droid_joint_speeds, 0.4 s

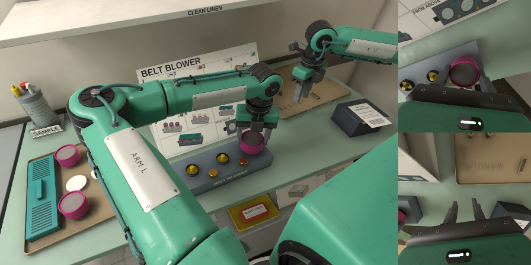R joints 81 67 -73 119 -89 99 49, 486 -338 121, -1 0 -100, 5 -100 0, 34. L joints 97 8 -95 107 95 -84 60, 438 -81 91, 0 0 -100, -62 -78 0, 67. Torso joints 555. Base. Camera 96 294 610, 62 -35 -70, -52 -85 -4

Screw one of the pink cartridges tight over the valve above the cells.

[0.00, 0.00, 0.00, 0.00, 0.00, 0.00, 0.00, 0.69, -0.05, 0.01, 0.05, 0.00, -0.04, -0.04, -2.09, 0.43, 0.001, 0.000, 0.000, 0.000]
